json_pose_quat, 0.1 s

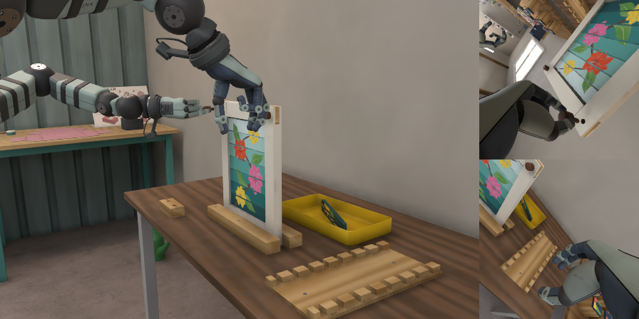R 502 -320 333, 0 0 -100, 100 0 0, 40, tips 13 13 104, 20 65 106, 5 66 105, -8 34 55. L 640 118 318, 100 0 0, 0 100 0, 5, tips 13 -27 104, 13 -52 105, 5 -38 52, -8 -36 47. Base. Camera 174 -912 422, 47 86 -21, 87 -49 -3
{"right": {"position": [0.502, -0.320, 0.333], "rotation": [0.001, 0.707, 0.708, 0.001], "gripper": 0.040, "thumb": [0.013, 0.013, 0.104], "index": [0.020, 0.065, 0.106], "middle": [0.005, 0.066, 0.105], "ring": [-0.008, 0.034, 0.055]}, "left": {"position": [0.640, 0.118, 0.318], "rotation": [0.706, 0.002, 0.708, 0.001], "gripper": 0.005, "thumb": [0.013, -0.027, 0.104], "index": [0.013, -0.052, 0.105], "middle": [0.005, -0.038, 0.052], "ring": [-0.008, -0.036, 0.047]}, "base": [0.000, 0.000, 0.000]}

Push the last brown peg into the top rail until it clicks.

{"right": {"thumb": [0.013, 0.012, 0.104], "index": [0.020, 0.066, 0.106], "middle": [0.005, 0.066, 0.106]}, "left": {"position": [0.649, 0.116, 0.318], "gripper": 0.000, "thumb": [0.015, -0.039, 0.100], "index": [0.015, -0.039, 0.101]}}
